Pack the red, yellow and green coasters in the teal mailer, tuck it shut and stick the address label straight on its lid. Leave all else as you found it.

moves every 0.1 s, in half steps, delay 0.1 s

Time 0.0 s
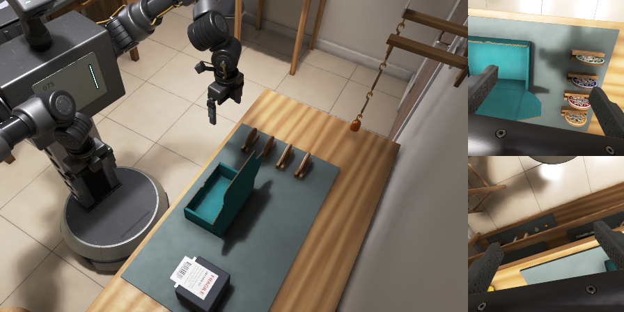C553 R406721400500600500563500578110e374636350 L501698449500600500563500578110e484621509

hold
B503500506
B511500521
B519501538
R508502500 L508504502 B523501546
B521501541
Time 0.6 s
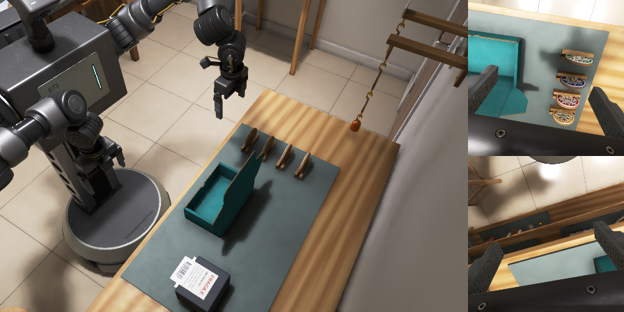C553 R416721401500600500557500582110e385636349 L506698457500600500557500582110e485620514

B513500525
hold
L486492497
hold
hold
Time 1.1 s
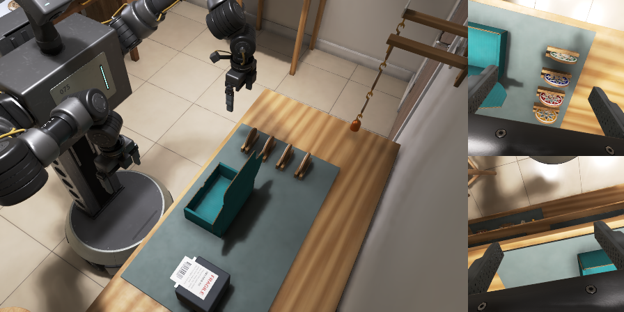C553 R424721402500600500552500586110e400636348 L511698464500600500552500586110e487620521

hold
hold
hold
hold
hold
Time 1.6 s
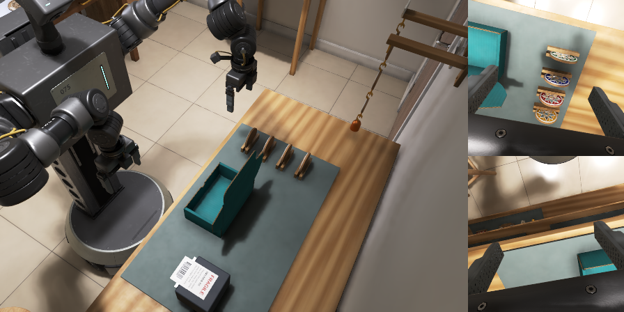C553 R425721402500600500552500586110e400636348 L512698464500600500552500586110e487621521

hold
hold
R506498501502512499500e494490500 L501502502
R510496502504526499500e487482501 L501506502500500498500
R518494502509546498500e484488496 L503510505
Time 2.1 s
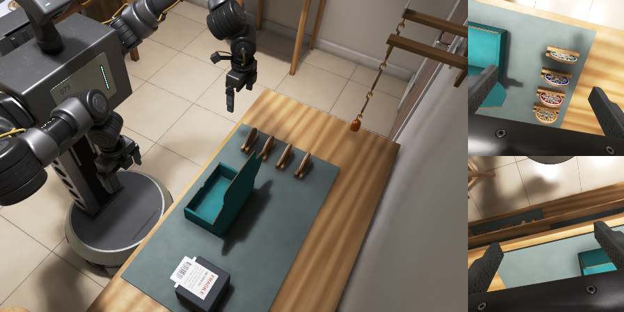C553 R426721402500600501559499581110e399635348 L512699464500600500552500586110e487621521

R528494503513562499500e485504484 L505514505500502498500
R537492501516580500500e487516478 L507516506499502498500
R542490498520592501500e484520473 L507520506499502496500
R545488495522600503500e481522470 L506522508499502496500
R543486492523600506500e482524473 L505522512500502494500
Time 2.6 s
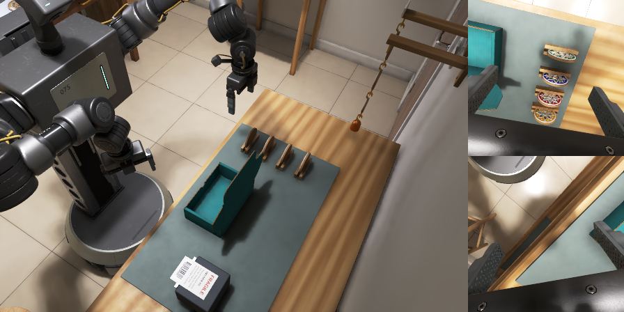C553 R434719402504599512594492533110e396637345 L514703465503600500553499585110e489622523

R542488488525600508500e480526472 L507526512500502494500
R543488484524600510500 L509530513500504494500
R545488478526600513500 L511534513498504493500
R544488474527600515500 L511536515498504491500
R542488471527598517500 L509538515496504491500
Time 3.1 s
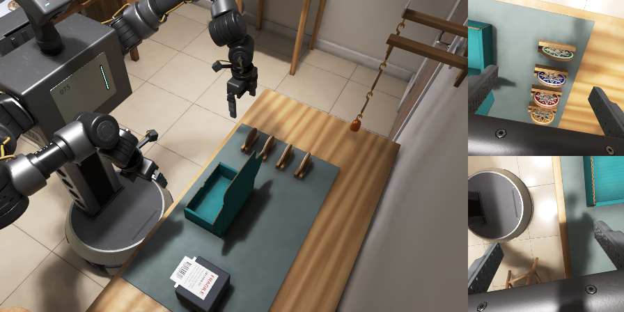C553 R445716398513596526586503449110e392643338 L516710468508600499555497583110e491626526

R539490469528598519500 L507538514496504491500
R538490464530596520500 L509538515496502491500
R537492460530596522500e477524478 L509538515496502491500
R536492455531596522500e476522480 L507538514495504488500
R532494454533596525500 L503538513493504488500e516538533
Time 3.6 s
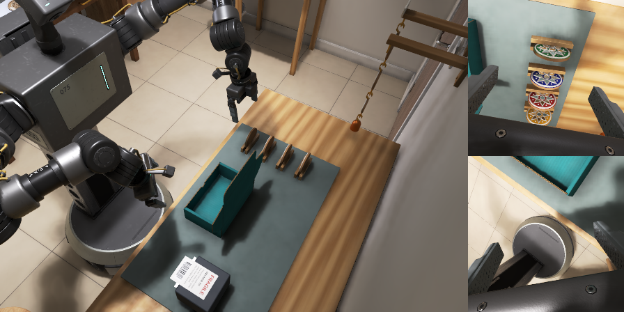C553 R455713388523590536509534407110e386651331 L518721472517598495557494582110e495633533

R531494450535596525500 L502538515493504488500e518542535
R530496446535594525500 L503536513492504490500e513536532
R529498443537592526500 L503532513492502490500
R523500440538592528500 L499530512492502490500
R520500435540592529500 L498528510490502489500
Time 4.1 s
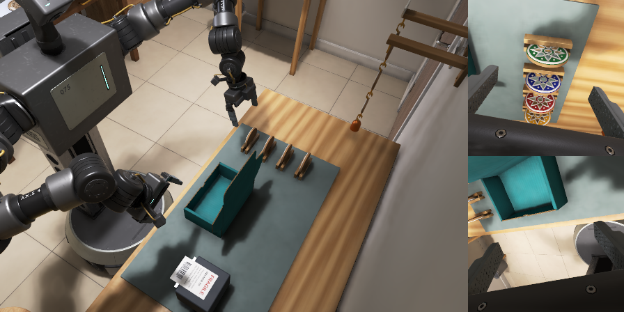C553 R463713375535585540434552446110e380659326 L519729476526596488559494581110e498641541

R519502435540590529500 L498524510490502489500e507532529
R517504432542588529500 L498522510492500490500e509534529
R513504431540586529500 L498518510492500492500e506532524
R509506438537576526500 L496514507494500492500e503524521
R505506446532564520500 L497510505494500492500
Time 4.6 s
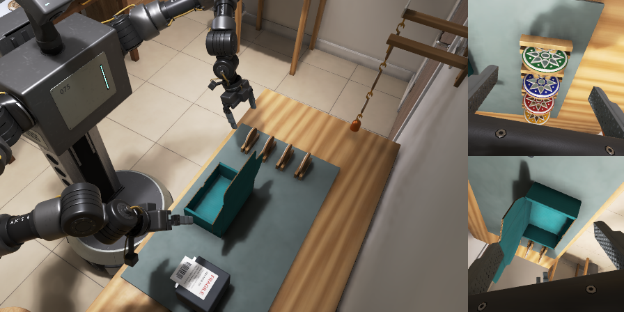C553 R466713358544581539410538524110e374666323 L518735478534592481559495581110e499648547

R502504461523546514500 L497508505
R501502471516532510500 L499506504497500497500
R501502486509516504500
R501502496504506501500
hold
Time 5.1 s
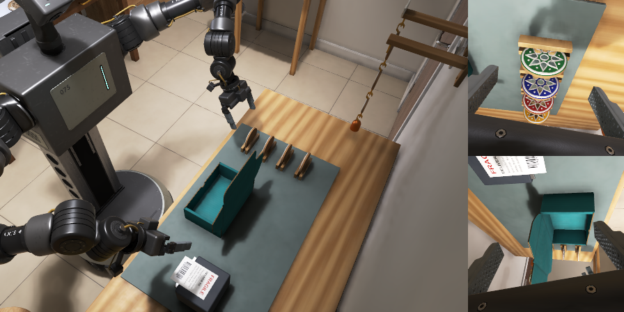C553 R467714352548579538417526550110e372669322 L518736479536591478559496581110e499650549

L498500500
hold
L502510499500500500494
L510526494498496500500
L519548488498494501500
L527568482495490503500
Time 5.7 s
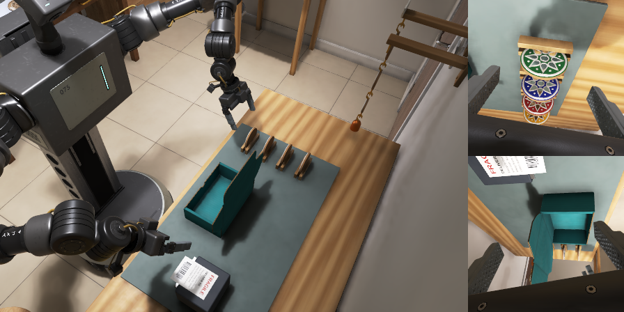C553 R466714352548579538417526550110e372669322 L519739478536591478558496582104e501653548

L530576481495490503500
L527572482496490501500
L522558487498492501500e514552485
L517544490e510544492
L512526495
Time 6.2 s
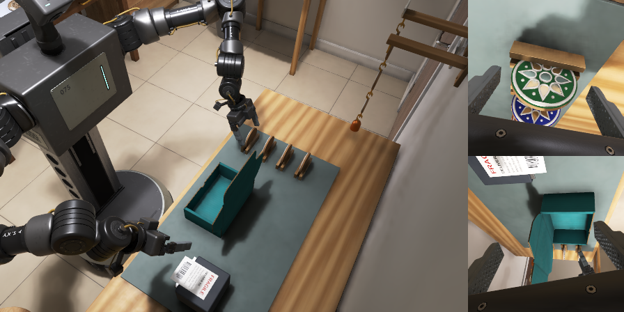C553 R467714352548579538417526550110e372669322 L525755474536591479552500586104e505664543

L505512497
L500502498
hold
hold
L500500500498500500477
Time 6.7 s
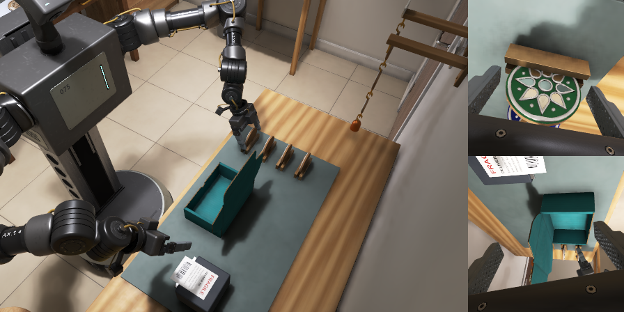C553 R467714352548579538417526550110e372669322 L526758473536591479551500586104e505667542

hold
hold
hold
hold
L500500502502500500496
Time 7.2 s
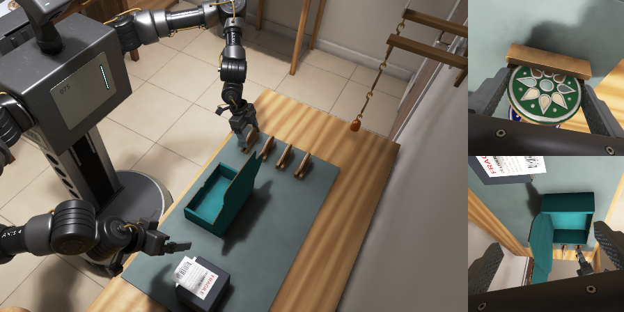C553 R467714352548579538417526550110e372669322 L526758472536591478551501586083e505668543

hold
hold
hold
L500478502
L500452502502502500500
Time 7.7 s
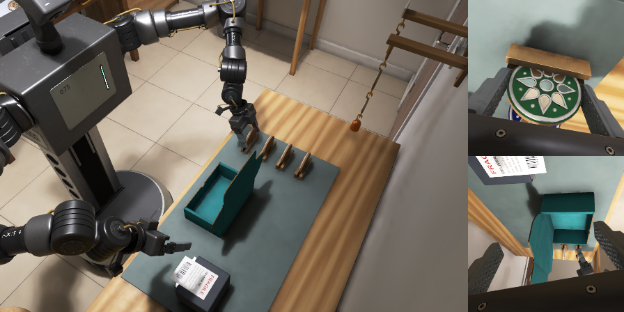C553 R467714352548579538417526550110e372669322 L526758473536591478551500586083e505667543

L498416500506506508500
R498498500 L491396494513512516500e486424488
L473402460515514520500e491420446
L453426424517514521500e496432400
L439462392516512517500e500456368
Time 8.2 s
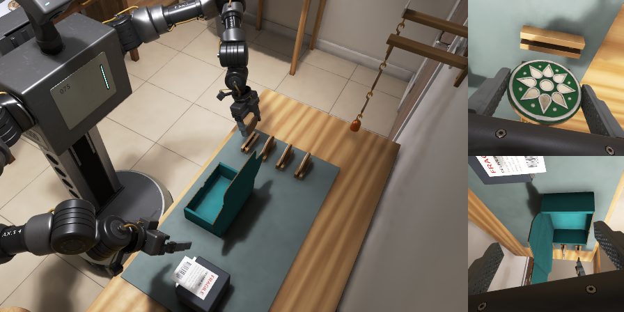C553 R467714352548579538417526550110e372669322 L524740471527595482557499582083e503654540

L434490378511510513500e496478359
L433506374508508510500e491492357
L433506374506506510500e482498359
L432506376506506508500e473504361
L432508376506506508500e464510365
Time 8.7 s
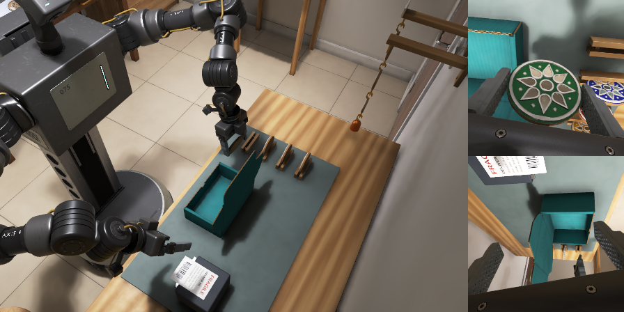C553 R467714352548579538417526550110e372668322 L508736442515598491563498577083e501648506

L435508381506506508500e456510373
L443506391504506507500e452510387
L455504417503506505500e458510413
L469504445501504504500e469508443
L485500471
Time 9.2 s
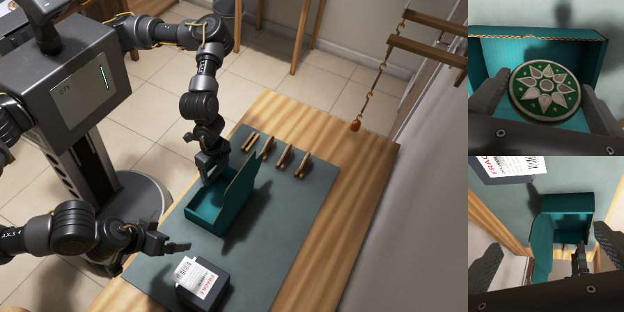C553 R466714352548579538417526550110e372669322 L492738413508600496568498574083e489651474

hold
L500498500
hold
hold
L499522504
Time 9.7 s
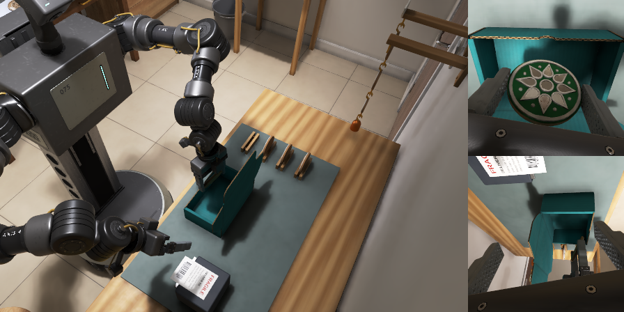C553 R467714352548579538417526550110e372669322 L491738411507600495568499573083e488651473

L500546506
L499574510
L499586510
L498578508
L501558502
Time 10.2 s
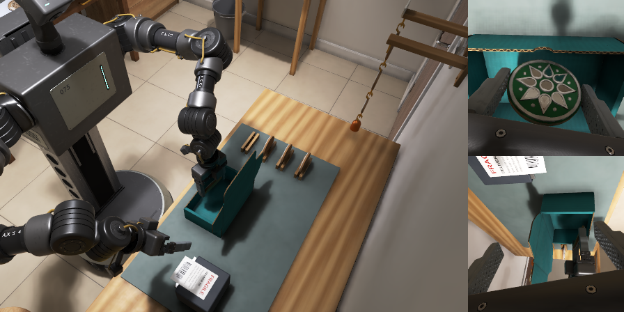C553 R467714352548579538417526550110e372669322 L491752412507600495568499573083e491662472

L508536494
L513524489
L516518485e490506483
L516522485e488508481
L516526485e492520483
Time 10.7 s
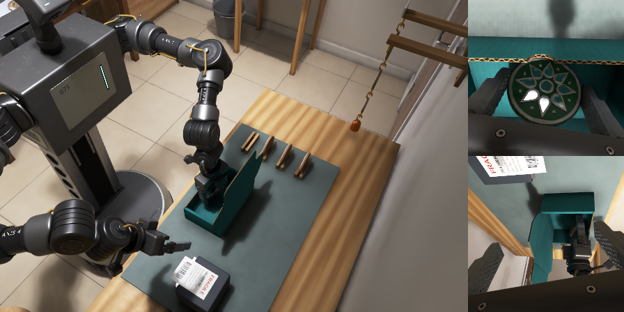C553 R466714352548579538417526550110e372669322 L493760410507600495568499573083e490666469

L513528489e493522486
L512526493e495520488
L507524496e496518491
L505514497e498516493
hold
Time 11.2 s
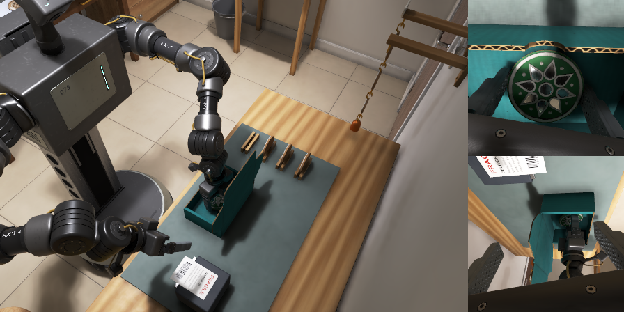C553 R467714352548579538417526550110e372669322 L496766408507600495568499573083e489670467

hold
L500502500500500498519
hold
hold
hold
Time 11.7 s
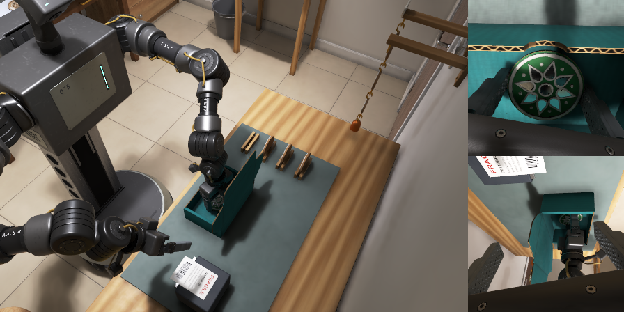C553 R466714352548579538417526550110e372669322 L497766408508600495568498573097e489671467

L499502498
hold
hold
L498480500
L498454500
L493416502
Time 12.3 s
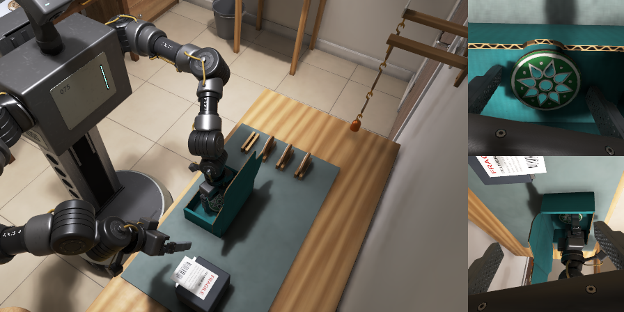C553 R467714352548579538417526550110e372669322 L496762408507600495568498573102e489669467

L487392511499500498500e501422527
L495384536497500495500e512412552
L511392565496500493500e522416576
L534426593496500493500e536438602
L556460615497500495500
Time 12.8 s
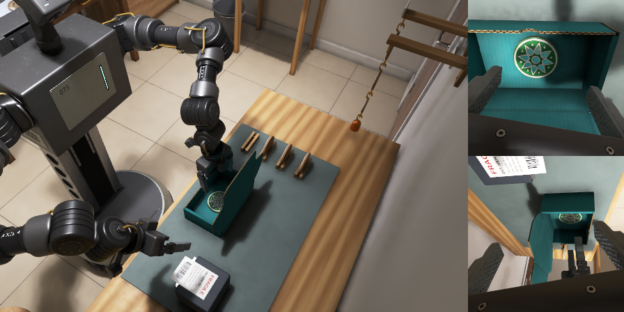C553 R466714352548579538417526550110e372669322 L498737418512599492568497573102e493650482

L568486624497500495500
L574492624497498495500
L585498614496498493500e528498625
L596502602492496490500e519504612
L612508586489494485500
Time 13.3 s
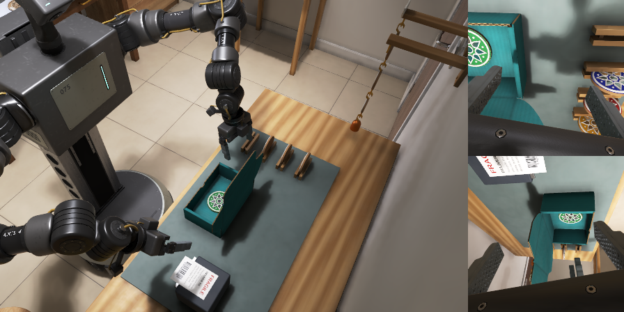C553 R467714352548579538417526550110e372669322 L518736447518598488567497574102e502648513

L624512566488492483500
L629518545486490480500
L621520526486490480500
L596516512488492483500
L567510504491494487500e504516507
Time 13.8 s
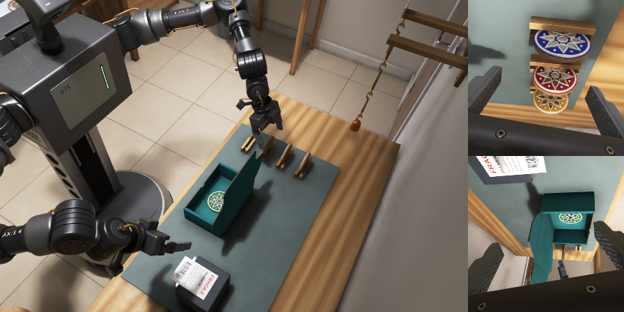C553 R467714352548579538417526550110e372669322 L545739458532593480561496579102e505655526

L535504501
L513500499
hold
hold
hold
hold
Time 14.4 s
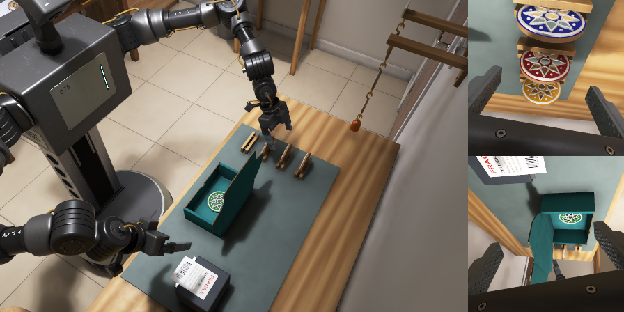C553 R467714352548579538417526550110e372669322 L551740458536591478560496580102e505657527

L499500498
hold
hold
hold
L505514497498496500503
L512530493498492501500
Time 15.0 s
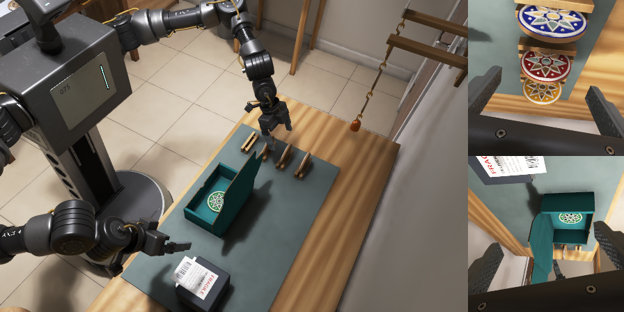C553 R467714352548579538417526550110e372669322 L551740457536591478560496580102e505657527

L519552488495490503500
L526562486495488503500
L526564488495490503500
L521552489498492501500
L514538493498496500500
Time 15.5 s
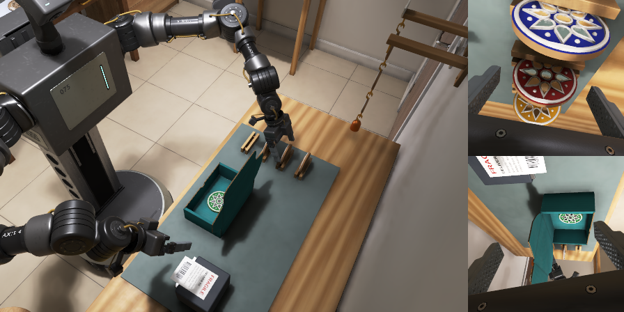C553 R467714352548579538417526550110e372669322 L557754454536591478553500585105e507666522

L510526494
L505514497
L502506499
hold
hold
